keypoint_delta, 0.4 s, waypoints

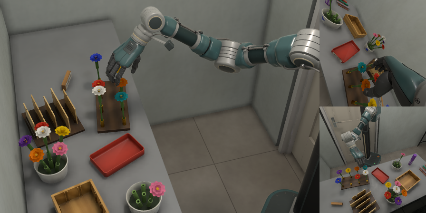R -123 1105 1261, -20 97 12, -66 -5 -75, 68, tips 15 5 124, 21 88 126, 4 88 125, -13 89 122, -27 91 109. Base. Camera 1318, 0 71 71, 100 0 0

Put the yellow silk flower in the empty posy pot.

R464527610515504493506502489t500499500i500500500m500500500r500500500l500500500 B500500500
